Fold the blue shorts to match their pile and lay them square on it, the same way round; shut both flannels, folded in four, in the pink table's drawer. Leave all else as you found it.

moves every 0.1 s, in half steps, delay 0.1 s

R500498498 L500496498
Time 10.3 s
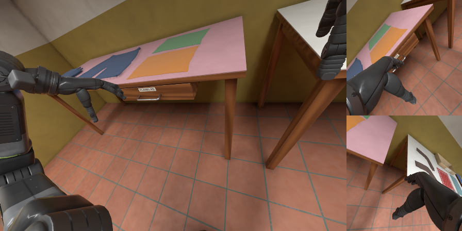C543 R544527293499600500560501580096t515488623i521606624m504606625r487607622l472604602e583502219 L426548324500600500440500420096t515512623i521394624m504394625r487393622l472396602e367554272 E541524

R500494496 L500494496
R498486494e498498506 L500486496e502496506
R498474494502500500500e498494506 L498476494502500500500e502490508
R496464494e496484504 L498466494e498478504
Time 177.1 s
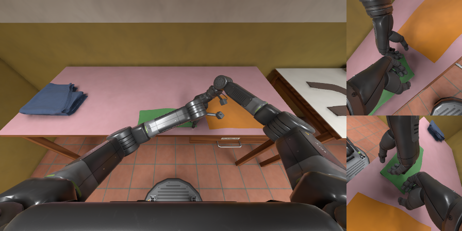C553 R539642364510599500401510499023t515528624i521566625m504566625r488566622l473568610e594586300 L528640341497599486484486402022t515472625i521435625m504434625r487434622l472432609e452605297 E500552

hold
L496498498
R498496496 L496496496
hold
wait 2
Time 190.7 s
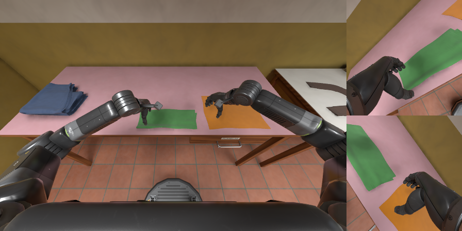C553 R553621350501600499464502593073t515503625i521591625m504590625r487591621l473589609e621580277 L462621341500600498498498400073t515497624i521409625m504409625r488409621l473409608e391594282 E500552

R513494481502540500500 L427494517502496502500
R511496481500536500500 L433496515502496500500
R511498485500530500500 L443496515502498500500
R507498488500522500500 L454498510502498500500
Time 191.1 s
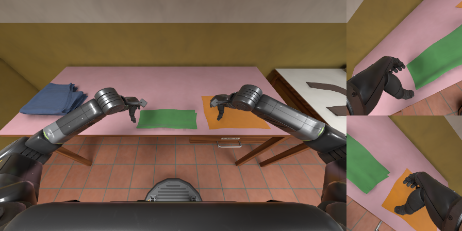C553 R556620347501600499489501599073t515503625i521591625m504590625r487591621l473589609e622581276 L448620343500600499500499400073t515497624i521409625m504409625r488409621l473409608e383589275 E500552

R506498492502516500500 L468498507
L484500503
R502498498500504500500
hold
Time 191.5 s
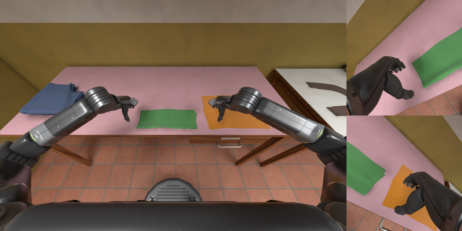C553 R557620346501600500499500600073t515503625i521591625m504590625r487591621l473589609e622581276 L442620345500600499501499400073t515497624i521409625m504409625r488409621l473409608e381588272 E500552

hold
L500498498
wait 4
B500498500
B500492500
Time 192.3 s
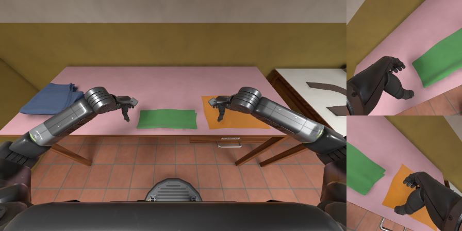C553 R557620346501600499499501600073t515503625i521591625m504590625r487591621l473589609e622581276 L442620344500600500501500400073t515497624i521409625m504409625r488409621l473409608e381588272 E500552

B500483500
B500473500
B500464500
L510496498 B500456500
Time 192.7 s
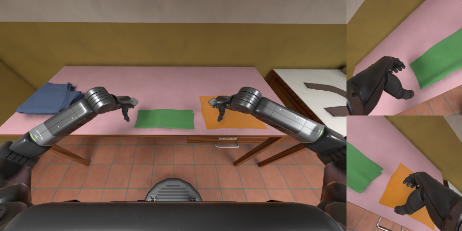C553 R558620346501600499499501600073t515503625i521591625m504590625r487591621l473589609e626581276 L443620345500600499501499400073t515497624i521409625m504409625r488409621l473409608e385588273 E500552

B500451500
B500445500
B500441500
B500437501
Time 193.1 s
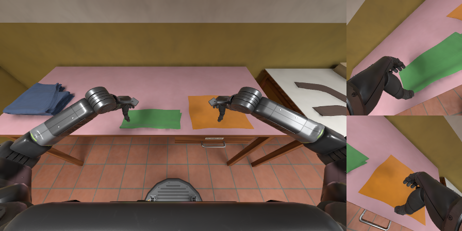C553 R557620346501600499499501600073t515503625i521591625m504590625r487591621l473589609e625581276 L442620344500600500501500400073t515497624i521409625m504409625r488409621l473409608e385588272 E500552

B500436500
B500436500
B500436500
B500438501
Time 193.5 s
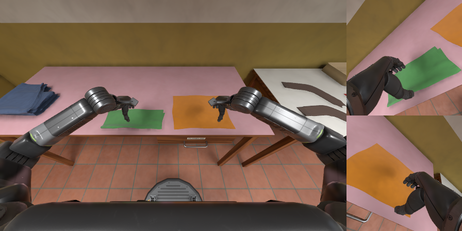C553 R557620346501600499499501600073t515503625i521591625m504590625r487591621l473589609e625581276 L442620344500600500501500400073t515497624i521409625m504409625r488409621l473409608e384588272 E500552

B499443500
B499448500
B500454500
B500461500
